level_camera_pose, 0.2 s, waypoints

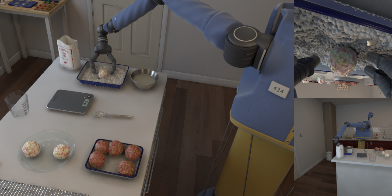R -217 942 1436, 8 67 -73, 99 1 12, 90, tips 0 -57 177, 15 55 178, -15 55 179. Base. Camera 1890, 4 62 78, 100 -6 0
R446736609508567427599501512090t500500500i500500500m500500500 B500500500

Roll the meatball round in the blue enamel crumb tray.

R446735609506572431600501509095t500497500i500502499m500503500
